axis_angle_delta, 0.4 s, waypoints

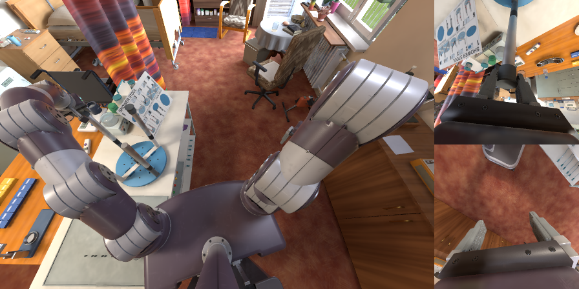R 203 -419 392, -1 0 -100, 85 53 -1, 94. L 632 461 426, 50 24 -83, -42 91 0, 40. Base. Camera 6 -18 934, 48 -14 -87, -27 -96 0

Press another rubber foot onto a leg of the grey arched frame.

right position: 0.0 0.0 0.0
left position: -0.1 0.0 -0.1; rotation: -0.53 0.85 0.01 0.4; gripper: 2.9
base: 0.0 0.0 0.0
